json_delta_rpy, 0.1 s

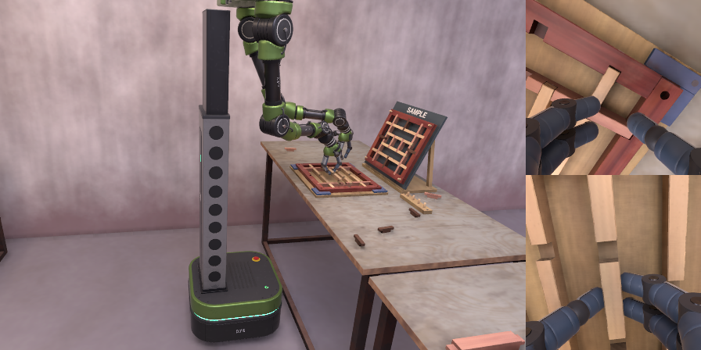R 489 -15 41, 6 -1 -100, -100 0 -6, 9, tips 0 -13 145, 12 12 146, -12 12 146. L 618 130 74, 0 0 -100, 91 41 0, 22, tips 0 20 145, 12 -19 147, -12 -19 147. Base. Camera -296 -1723 677, 23 91 -34, 97 -22 5

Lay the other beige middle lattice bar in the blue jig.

{"right": {"position": {"x": -0.2, "y": 0.1, "z": -1.0}, "grip": 0.00}}
